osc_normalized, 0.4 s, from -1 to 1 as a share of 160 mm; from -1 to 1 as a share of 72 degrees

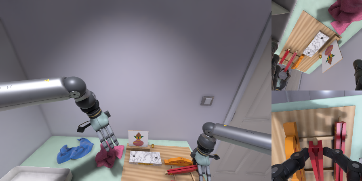R 456 -451 105, 0 0 -100, -98 19 0, 18, tips 0 -20 145, 23 92 138, 0 16 146, -23 93 137. L 531 81 386, 9 -28 -96, 95 33 0, 126, tips 0 76 145, 23 -74 147, 0 -74 147, -23 -74 147. Base. Camera 147 -14 779, 92 -12 -36, -13 -99 0

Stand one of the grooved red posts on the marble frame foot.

[0.063, 0.307, 0.451, 0.000, 0.000, 0.000, 0.95, 0.000, 0.000, 0.000, 0.000, -0.007, 0.004, 0.000, 0.000, 0.000, 0.000, -0.031, 0.021, 0.000, 0.000, 0.000, 0.000, 0.000, 0.000, -1.00, 0.000, 0.000, 0.000, 0.000, 0.000, 0.000, 0.000, 0.000, 0.000, 0.000, 0.000, 0.000, 0.000, 0.000, 0.000]
